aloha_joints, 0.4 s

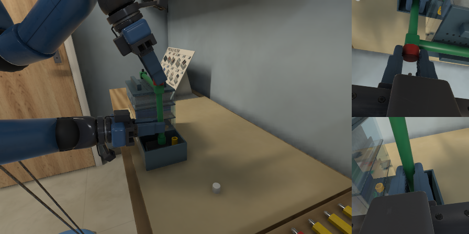R joints -49 -5 73 -101 -50 114, 484 -3 124, 99 0 -11, 0 -100 0, 15. L joints -35 9 113 -15 -101 -151, 489 -3 256, 43 0 -90, 0 100 0, 25. Torso joints 754. Base. Camera 373 -419 347, 33 85 -42, 93 -37 -2
[-0.607, 0.165, 1.975, -0.253, -1.765, -2.635, 0.27, -0.862, -0.094, 1.271, -1.759, -0.880, 1.993, 0.16, 0.754, 0.000, 0.000, 0.000]

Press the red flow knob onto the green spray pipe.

[-0.602, 0.169, 1.975, -0.246, -1.767, -2.637, 0.43, -0.858, -0.091, 1.259, -1.756, -0.869, 1.995, 0.00, 0.754, 0.000, 0.000, 0.000]
